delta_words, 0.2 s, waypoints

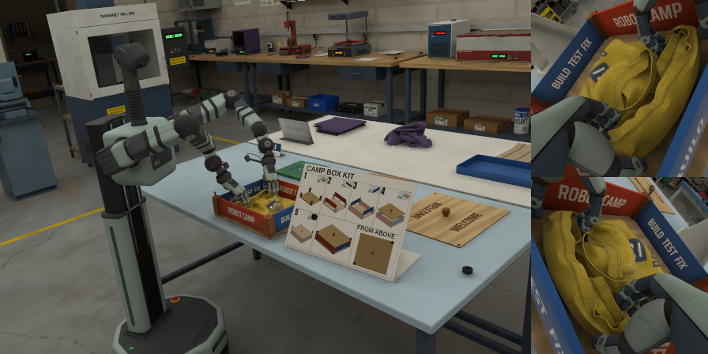R -185 765 1816, -4 98 19, 88 13 -46, 44, tips 13 11 105, 18 68 105, 3 67 105, -11 68 102. L -69 767 1915, -19 98 8, -33 -14 93, 44, tips 12 -11 104, 18 -68 105, 3 -68 105, -10 -68 102. Base. Camera 1613, -3 34 94, 99 10 0

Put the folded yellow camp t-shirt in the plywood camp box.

R left 1 up 6 away 1 tipaway 1 tipleft 1 open 1t501499500i500500500m500501500r500500500 L left 1 up 6 away 1 tipaway 1 cw 1 open 1t500500500i500500500m501499500r500500500 B500500500
